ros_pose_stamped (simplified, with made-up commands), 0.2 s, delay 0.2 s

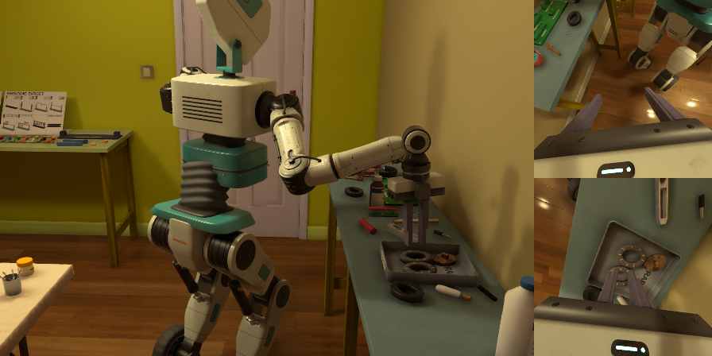R -58 -707 81, 2 -8 -100, 72 -69 7, 24. L 470 128 95, -33 -47 -82, -82 57 0, 100. Base. Camera -1231 -1084 608, 78 55 -30, 58 -81 1
right_pose: {position: {x: -0.0582, y: -0.7072, z: 0.0805}, orientation: {x: 0.919, y: 0.393, z: -0.004, w: 0.040}}
right_gripper: {position: 0.0245}
left_pose: {position: {x: 0.4705, y: 0.1284, z: 0.0948}, orientation: {x: 0.441, y: -0.845, z: 0.141, w: 0.266}}
left_gripper: {position: 0.1004}
base: {forward: 0.0000, left: 0.0000, turn_left: 0.000}

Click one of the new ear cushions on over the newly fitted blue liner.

right_pose: {position: {x: -0.1591, y: -0.7336, z: 0.0799}, orientation: {x: 0.858, y: 0.514, z: -0.004, w: 0.009}}
left_pose: {position: {x: 0.4703, y: 0.1286, z: 0.0947}, orientation: {x: 0.441, y: -0.845, z: 0.141, w: 0.266}}
base: {forward: 0.0000, left: 0.0002, turn_left: 0.000}
